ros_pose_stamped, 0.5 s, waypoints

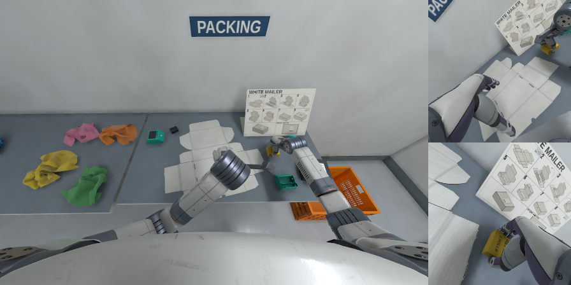R 594 -341 858, 0 -1 -100, 100 -2 0, 58, tips 16 12 124, 20 88 129, 4 82 125, -12 83 122, -28 104 102. L 378 -53 1059, 0 0 -100, -100 0 0, 96, tips 15 12 123, 21 -106 124, 4 -106 125, -13 -107 122, -28 -104 102. Base. Head 0 53. Camera 124 0 1557, 60 0 -80, 0 -100 0
right_pose: {position: {x: 0.5938, y: -0.3409, z: 0.8585}, orientation: {x: 0.714, y: 0.700, z: -0.002, w: 0.002}}
right_gripper: {position: 0.0583}
right_thumb: {thumb_x: 0.0161, thumb_y: 0.0115, thumb_z: 0.1242}
right_index: {index_x: 0.0203, index_y: 0.0881, index_z: 0.1285}
right_middle: {middle_x: 0.0040, middle_y: 0.0815, middle_z: 0.1254}
right_ring: {ring_x: -0.0123, ring_y: 0.0828, ring_z: 0.1217}
right_little: {little_x: -0.0282, little_y: 0.1040, little_z: 0.1020}
left_pose: {position: {x: 0.3784, y: -0.0527, z: 1.0592}, orientation: {x: 0.707, y: -0.707, z: 0.000, w: 0.000}}
left_gripper: {position: 0.0960}
left_thumb: {thumb_x: 0.0151, thumb_y: 0.0120, thumb_z: 0.1231}
left_index: {index_x: 0.0211, index_y: -0.1056, index_z: 0.1242}
left_middle: {middle_x: 0.0040, middle_y: -0.1062, middle_z: 0.1253}
left_ring: {ring_x: -0.0126, ring_y: -0.1069, ring_z: 0.1215}
left_little: {little_x: -0.0281, little_y: -0.1044, little_z: 0.1022}
base: {forward: 0.0000, left: 0.0000, turn_left: 0.000}
head: {pan: -0.002, tilt: 0.924}

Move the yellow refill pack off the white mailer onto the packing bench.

right_pose: {position: {x: 0.5918, y: -0.3469, z: 0.8245}, orientation: {x: 0.703, y: 0.712, z: 0.001, w: -0.002}}
right_gripper: {position: 0.0433}
right_thumb: {thumb_x: 0.0154, thumb_y: 0.0202, thumb_z: 0.1236}
right_index: {index_x: 0.0204, index_y: 0.0924, index_z: 0.1265}
right_middle: {middle_x: 0.0044, middle_y: 0.0742, middle_z: 0.1245}
right_ring: {ring_x: -0.0124, ring_y: 0.0825, ring_z: 0.1217}
right_little: {little_x: -0.0281, little_y: 0.1041, little_z: 0.1020}
left_pose: {position: {x: 0.3783, y: -0.0528, z: 1.0582}, orientation: {x: 0.707, y: -0.707, z: 0.000, w: 0.000}}
base: {forward: 0.0000, left: 0.0003, turn_left: -0.001}
head: {pan: -0.005, tilt: 0.924}
